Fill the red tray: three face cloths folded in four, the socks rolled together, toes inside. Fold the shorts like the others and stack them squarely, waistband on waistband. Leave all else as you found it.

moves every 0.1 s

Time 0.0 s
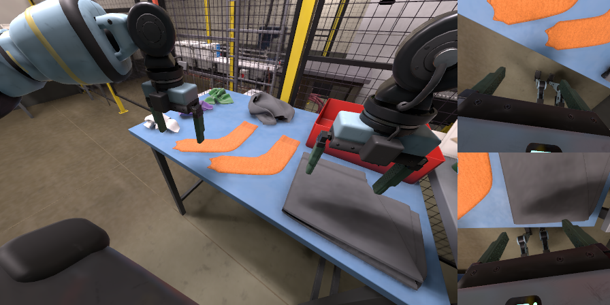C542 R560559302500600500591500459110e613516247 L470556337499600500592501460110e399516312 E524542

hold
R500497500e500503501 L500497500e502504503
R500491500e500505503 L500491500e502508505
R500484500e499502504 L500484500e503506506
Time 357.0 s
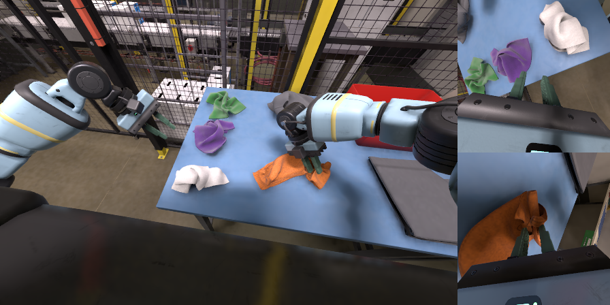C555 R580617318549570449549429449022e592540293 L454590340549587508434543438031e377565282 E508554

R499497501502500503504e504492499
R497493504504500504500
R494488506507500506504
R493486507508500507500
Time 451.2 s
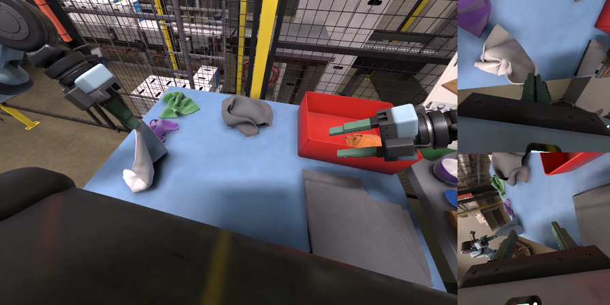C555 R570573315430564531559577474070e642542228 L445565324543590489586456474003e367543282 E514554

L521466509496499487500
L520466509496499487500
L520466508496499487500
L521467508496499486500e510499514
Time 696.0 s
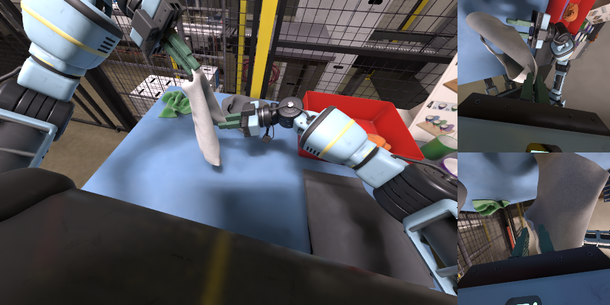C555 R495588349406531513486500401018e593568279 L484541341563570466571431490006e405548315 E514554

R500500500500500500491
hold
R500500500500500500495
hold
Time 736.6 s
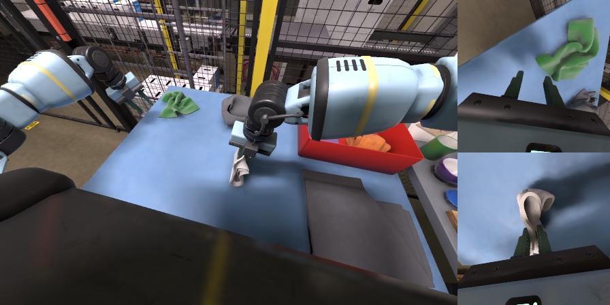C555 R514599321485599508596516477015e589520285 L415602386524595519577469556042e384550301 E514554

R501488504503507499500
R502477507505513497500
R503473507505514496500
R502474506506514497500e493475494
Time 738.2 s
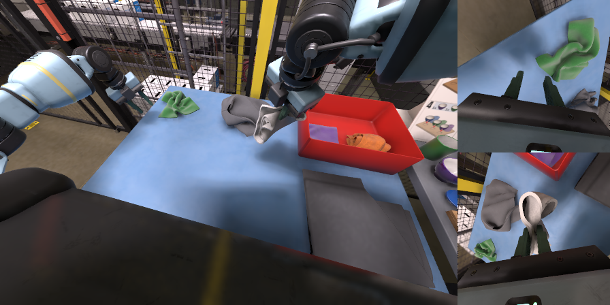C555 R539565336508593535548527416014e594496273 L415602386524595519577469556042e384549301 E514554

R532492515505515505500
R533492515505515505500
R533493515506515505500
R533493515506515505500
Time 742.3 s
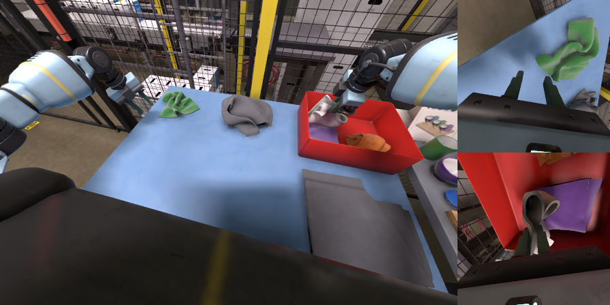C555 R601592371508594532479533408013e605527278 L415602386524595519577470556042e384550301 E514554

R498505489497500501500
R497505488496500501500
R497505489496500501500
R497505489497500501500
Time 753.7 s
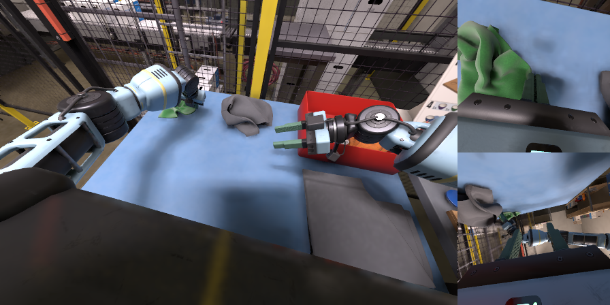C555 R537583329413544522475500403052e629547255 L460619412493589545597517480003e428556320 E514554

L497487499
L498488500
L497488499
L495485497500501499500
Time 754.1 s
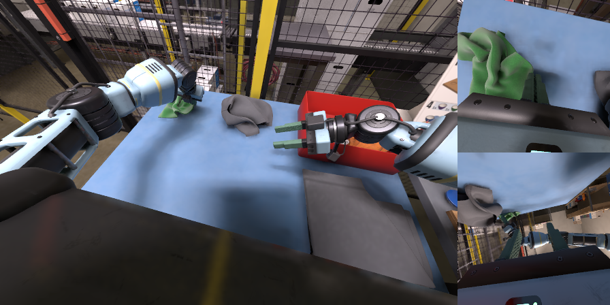C555 R537583329413544522475500403052e629547255 L459613411493589545597517480003e425553320 E514554

L494481495500501497500
L493479493500501496500
L493479493500501495500
L493479494500501495500
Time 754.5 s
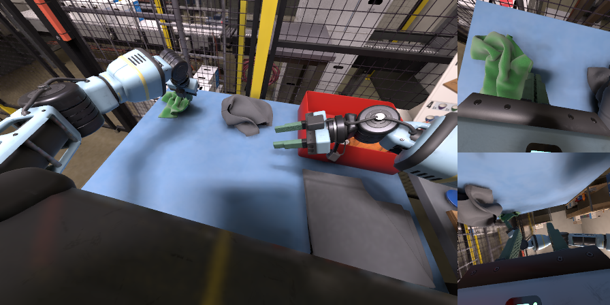C555 R537583329413544522475500403052e629547255 L456604409499589546597512479003e416550319 E514554

L494481495500501496500
L496489497e490492497
L499497499
hold
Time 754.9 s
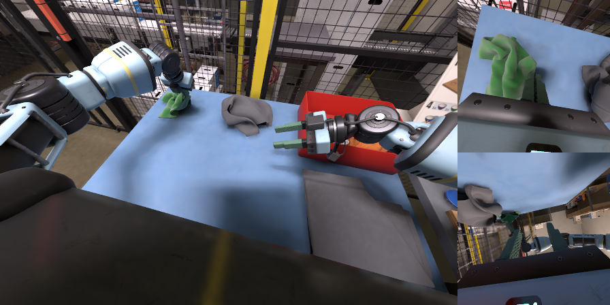C555 R537583329413544522475500403052e629547255 L454599407503589546597508478003e411547318 E514554

hold
hold
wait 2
L496486496499501497500
L493471492499502494500
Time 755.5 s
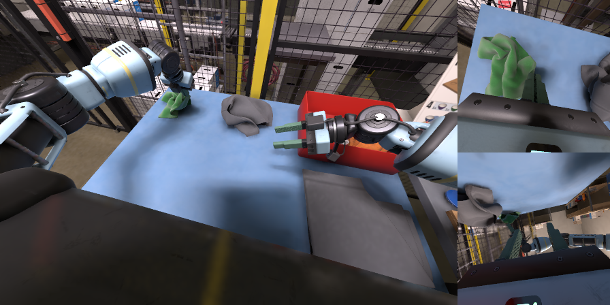C555 R537583329413544522475500403052e629547255 L454597406504589545597507478003e410547317 E514554

L490464491499502493500
L491466491498502493500
L492466492498501493500
L492467492499501494500
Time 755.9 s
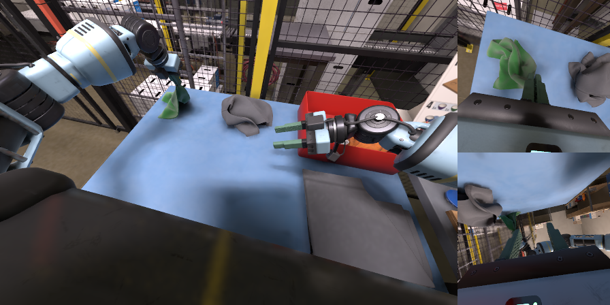C555 R537583329413544522475500403052e629547255 L450582403515589543597496475003e402542314 E514554

L491466492499502494500
L492467491498502493500e489487495
L494468487497502492500e488487494
L497469482496503491500
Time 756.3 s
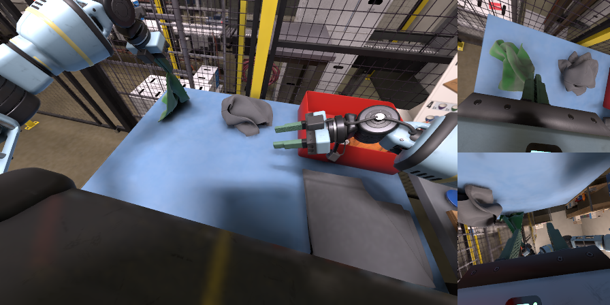C555 R537583329413544522475500403052e629547255 L447567398525588540595485473003e396537311 E514554

L498469480495503490500
L498469480495503489500
L498468481495503489500
L498469481495503489500
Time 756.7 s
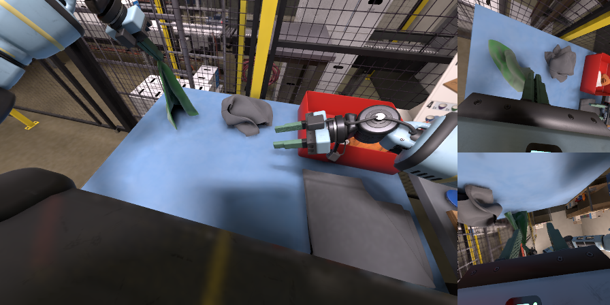C555 R537583329413544522475500403052e629547255 L446553389540585533590469471003e391534308 E514554

L498469480495503489500
L499470479495503490500
L503473478493504491500
L509477475491504492500e499493499
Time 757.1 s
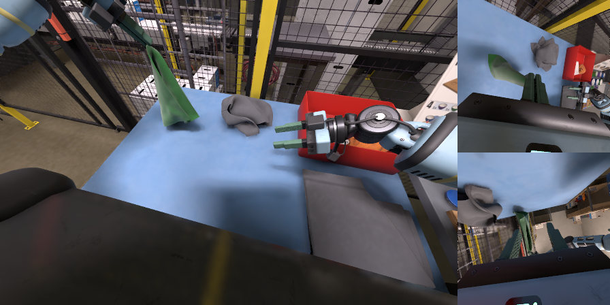C555 R537583329413544522475500403052e629547255 L446540380554580524583453470003e388532305 E514554

L511479474490504492500e499492499
L511479474490504492500
L511479474490504492500
L511480474489505493500
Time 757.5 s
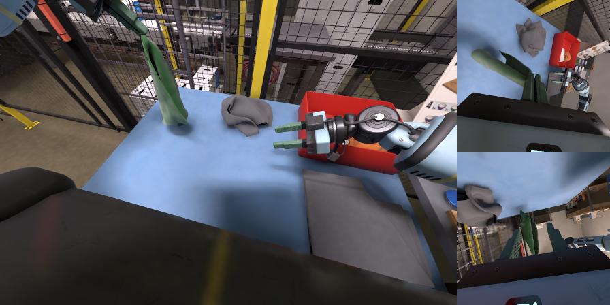C555 R537584329413544522475500403052e629548255 L451531369565576509575439473003e387530305 E514554

L511479474489505493500
L512480475490504493500
L517486478491504495500
L522493481492504498500
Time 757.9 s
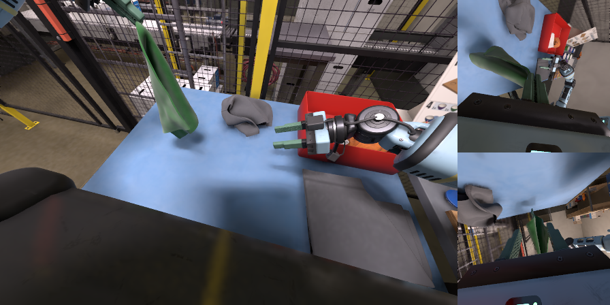C555 R537583329413544522475500403052e629548255 L457523358571570494567429479003e389529306 E514554

L526497483492503500500
L526497483492503501500e510495507
L525496483492504501500
L524495483493503500500
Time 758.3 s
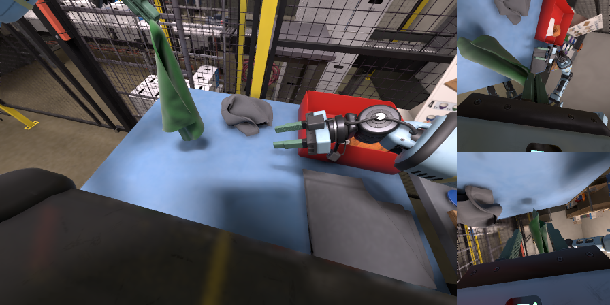C555 R537583329413544522475500403052e629547255 L468521350570569481567428484003e393527308 E514555

L524495483493503500500
L524498484492503500500
L519501489494503500500
L513505494496502501500
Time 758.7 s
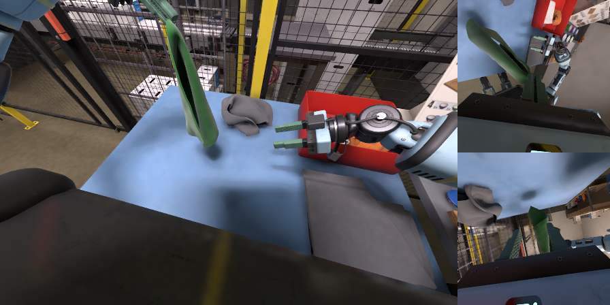C555 R537583329413544522475500403052e629547255 L478520343569567472567427488003e398527312 E514554

L510507496497501501500
L510507496497501501500
L511507496497502501500
L510507497497502502500
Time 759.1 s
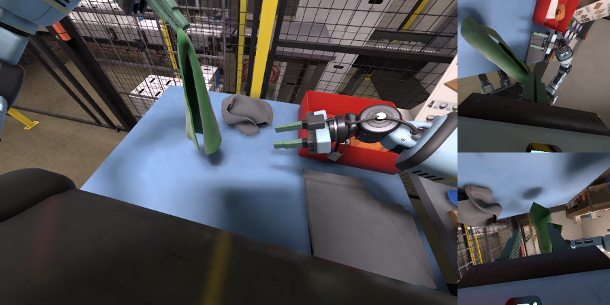C555 R537583329413544522475500403052e629547255 L482523342567567467568427490003e401528313 E514554

L506509498
L502511499499500501500
L500513500499500501500
L501513500e497501499
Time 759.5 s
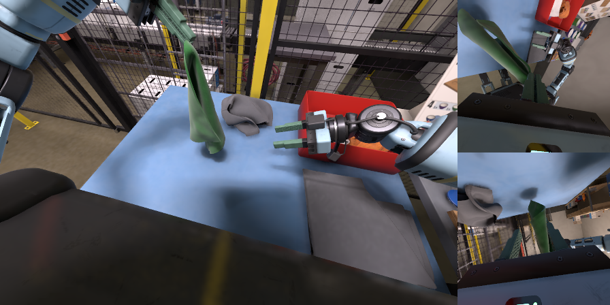C555 R537583329413544522475500403052e629547255 L484528341565568465570429491003e402530314 E514554

L501513500500500502500e498502499
L500512500500500502500e498503499
L500513500
L500512500500500501500
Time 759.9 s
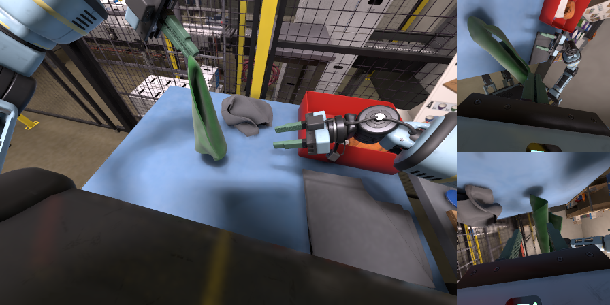C555 R537583329413544522475500403052e629547255 L484534341563569464571430491003e401532313 E514554

L500506500500500501500
L500502500
hold
hold
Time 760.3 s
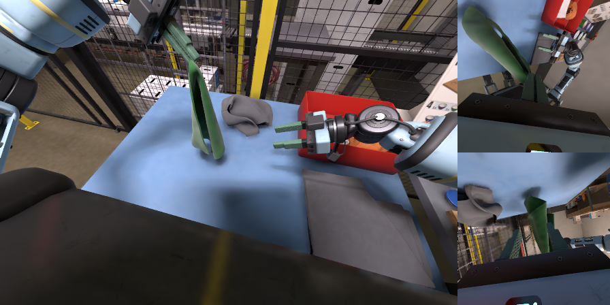C555 R537583329413544522475500403052e629547255 L484536341562570464572431491003e401533313 E514554

hold
hold
hold
hold
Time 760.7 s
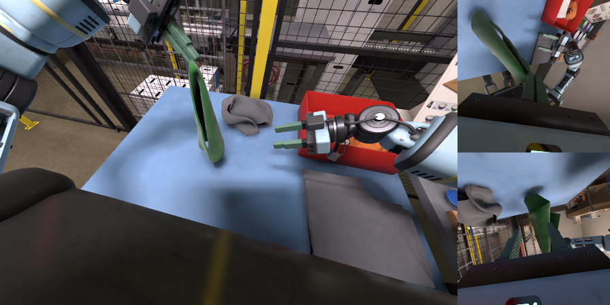C555 R537583329413544522475500403052e629547255 L484536341562570464572431491003e401533313 E514554

hold
hold
hold
hold
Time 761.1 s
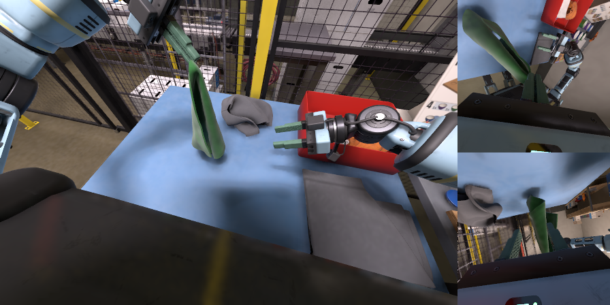C555 R537583329413544522475500403052e629547255 L484536341562570464572431491003e401533313 E514554

hold
hold
hold
hold
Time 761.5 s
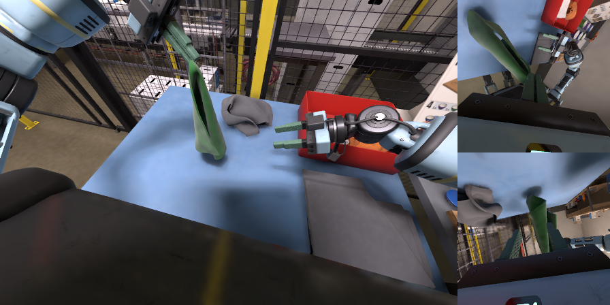C555 R537583329413544522475500403052e629547255 L484536341562570464572431491003e401533313 E514554

hold
hold
hold
hold
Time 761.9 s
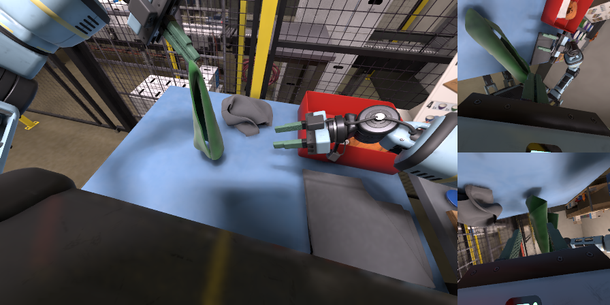C555 R537583329413544522475500403052e629547255 L484536341562570464572431491003e401533313 E514554

hold
hold
hold
hold
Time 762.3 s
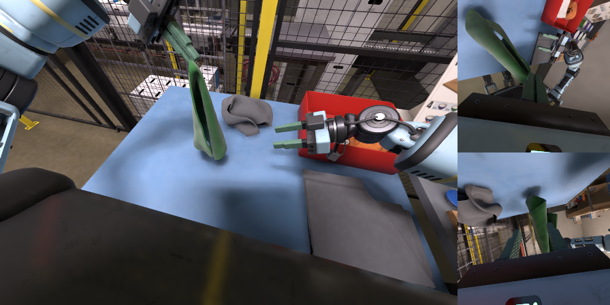C555 R537583329413544522475500403052e629547255 L484536341562570464572431491003e401533313 E514554

hold
hold
hold
hold
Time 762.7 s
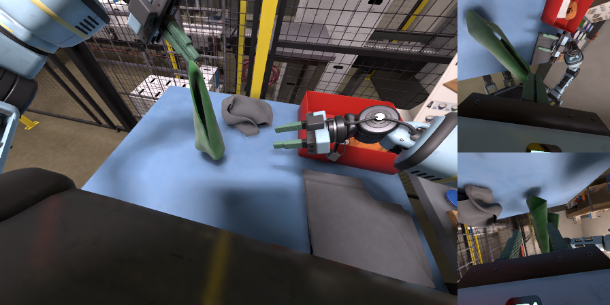C555 R537583329413544522475500403052e629547255 L484536341562570464572431491003e401533313 E514554

hold
hold
hold
hold
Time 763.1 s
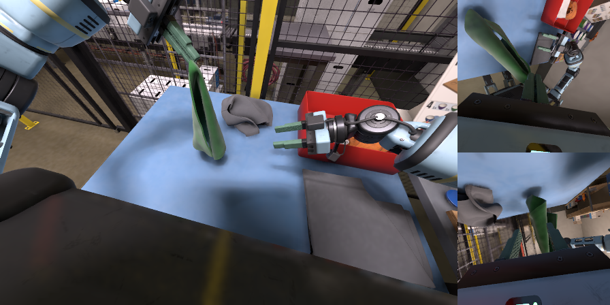C555 R537583329413544522475500403052e629547255 L484536341562570465572431491003e401533313 E514554

hold
hold
hold
hold
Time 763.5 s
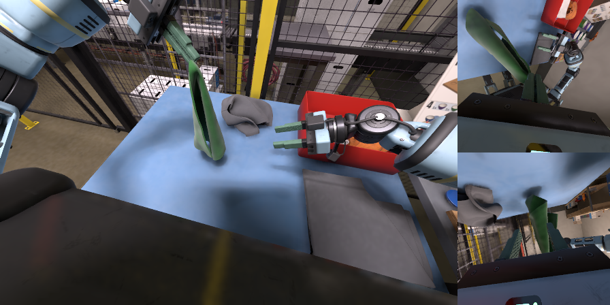C555 R537583329413544522475500403052e629547255 L484536341562570465572431491003e401533313 E514554

hold
hold
hold
hold
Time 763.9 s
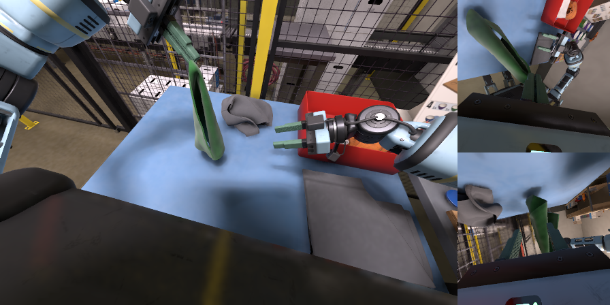C555 R537583329413544522475500403052e629547255 L484536341562570464572431491003e401533313 E514554

hold
hold
hold
hold
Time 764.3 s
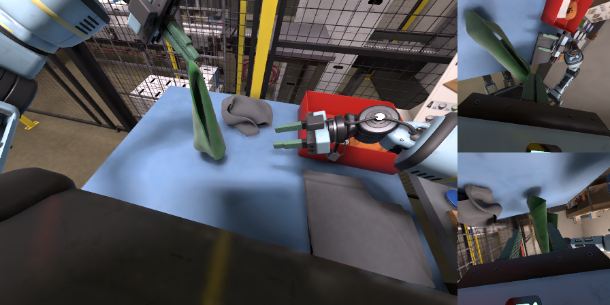C555 R537583329413544522475500403052e629547255 L484536341562570465572431491003e401533313 E514554

hold
hold
R488503491501503501496
R476505483501506502493
R471506480501507502500 L500500500
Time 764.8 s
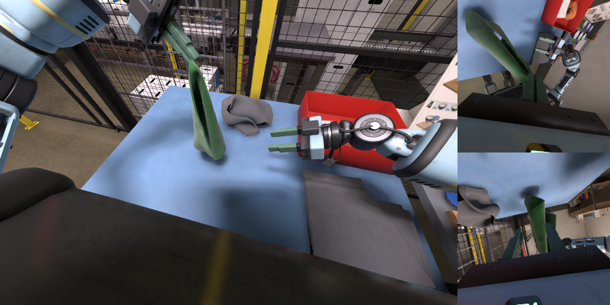C555 R532584325414543526471500404045e630547254 L484536341562570464572431491003e401533313 E514554

R471505480501508502497
R471506480500508502500
R471505481500507503500
R470505486501506503500e475457529
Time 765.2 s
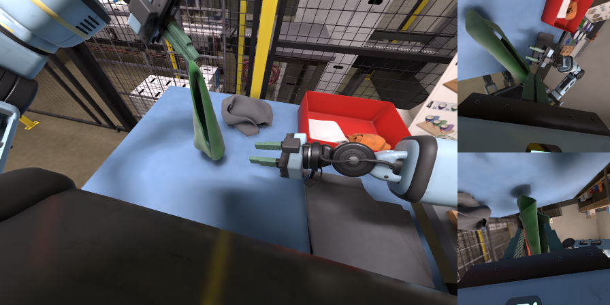C555 R519587317416539537460500408042e626536260 L484536341562570464572431491003e401533314 E514554

R470506493501506502500e465461534
R470506497501507501500e461471533
R470506497501507501500e460482530
R470506497501506502500e460492527
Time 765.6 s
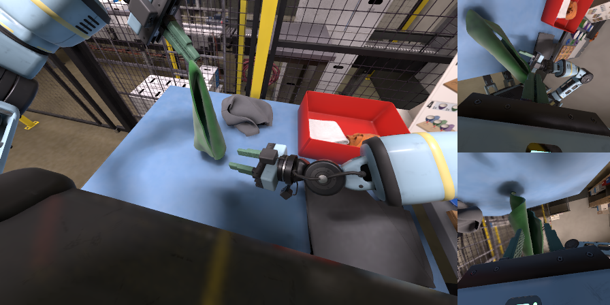C555 R506589314418536545451500413042e610523274 L484536341562570464572431491003e401533313 E514554

R472506497501506502500e464497523
R483504498e479499513
R494501499
hold
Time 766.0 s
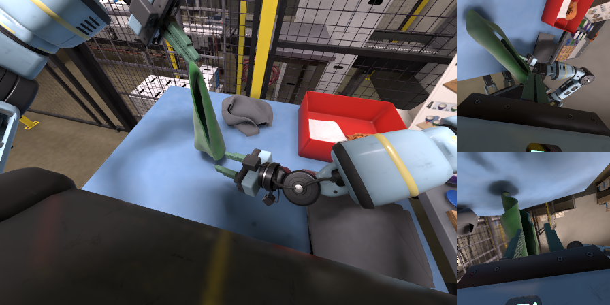C555 R498591314420534550447500415042e601523280 L484536341562570464572431491003e401533313 E514554

hold
hold
hold
hold
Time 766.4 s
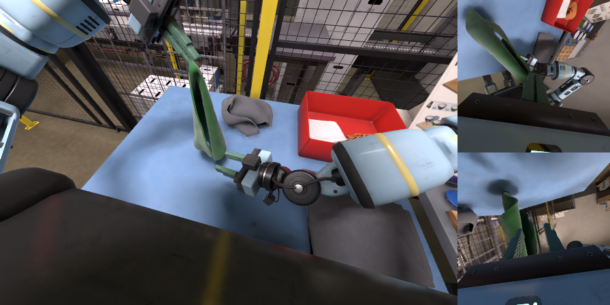C555 R498591314420534550447500415042e601523280 L484536341562570464572431491003e401533313 E514554

hold
hold
hold
hold
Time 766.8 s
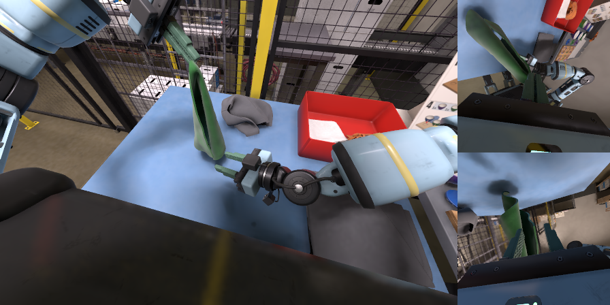C555 R498591314420534550447500415042e601523280 L484536341562570465572431491003e401533313 E514554

hold
hold
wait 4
R488500507
R476499514
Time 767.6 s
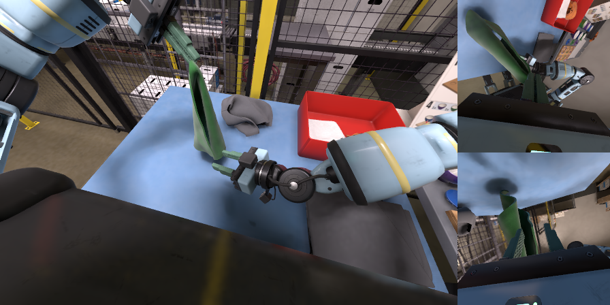C555 R494591316420534550447500415042e598523281 L484536341562570465572431491003e400533314 E514554

R471499516
R474499515
R485500509
R496500503
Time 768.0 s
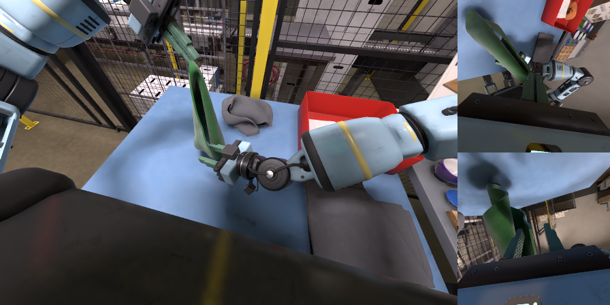C555 R485591321420534550447500415042e589523285 L484536341562570464572431491003e401533313 E514554

hold
R500500500500500500488
R500500500
hold
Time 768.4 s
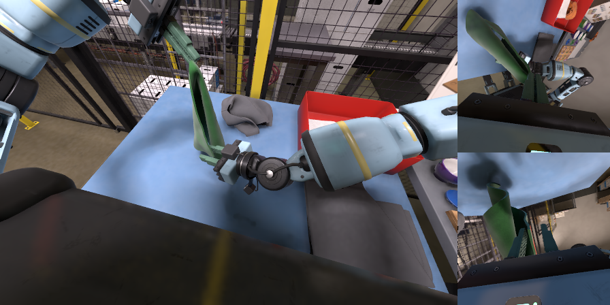C555 R485591321420534550447500415030e589523285 L484536341562570464572431491003e401533313 E514554

hold
R500500500500500500490
hold
R500500500500500500490
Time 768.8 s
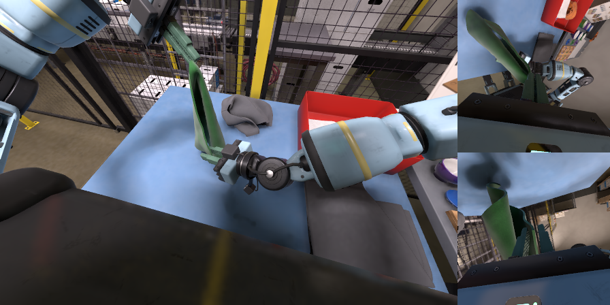C555 R485591321420534550447500415013e589523285 L484536341562570464572431491003e401533313 E514554

hold
R500500500500500500495
R500500500500500500495
hold
hold
hold
R500500500500500500490
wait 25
